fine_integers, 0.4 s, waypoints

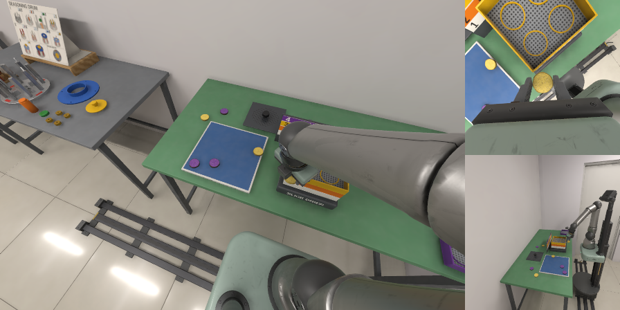R 314 94 190, 24 -17 -96, -59 -81 0, 43. Base. Camera -1 176 687, 53 20 -83, 36 -93 0
31412,9450,18998,28700,-9360,4299,4288,0,0,0

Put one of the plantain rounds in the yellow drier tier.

43119,-1200,19141,30413,-3965,4584,4140,0,-16,0
